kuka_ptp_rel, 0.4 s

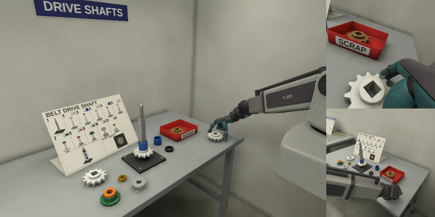R joints 29 65 117 47 -51 -52, 629 -165 23, -3 36 -93, 100 7 0, 93, tips 15 -10 122, 24 103 119, 6 105 123, -9 31 78, -18 32 70. Torso joints 693. Base. Camera -82 680 560, 79 -51 -33, -55 -84 -1

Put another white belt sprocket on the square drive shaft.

PTP_REL {A1 0.02, A2 -0.04, A3 0.0, A4 0.03, A5 0.01, A6 -0.06}
GRIP(91.0)
SET_thumb({thumb_x -0.1, thumb_y 4.5, thumb_z 0.0})
SET_index({index_x 0.0, index_y -4.3, index_z 1.7})
SET_middle({middle_x 0.1, middle_y -4.6, middle_z 0.1})
